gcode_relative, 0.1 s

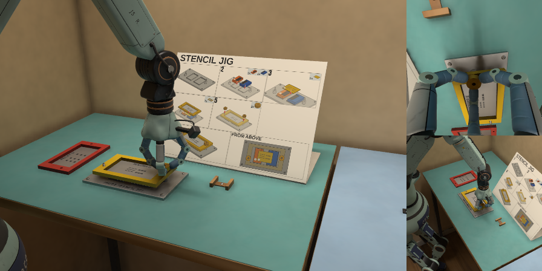R 387 122 37, 0 0 -100, -99 -13 0, 23, tips 0 -20 133, 16 9 134, -17 9 133. Base. Camera 187 -675 457, 33 87 -38, 93 -36 -2

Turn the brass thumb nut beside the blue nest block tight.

G91 G1 X0.0 Y0.0 Z0.0 A0.0 B0.0 C0.0 S5.4
M100 (thumb) 0.0 3.0 -1.3
M100 (index) -4.3 -2.4 -3.0
M100 (middle) 4.0 -2.0 -2.9
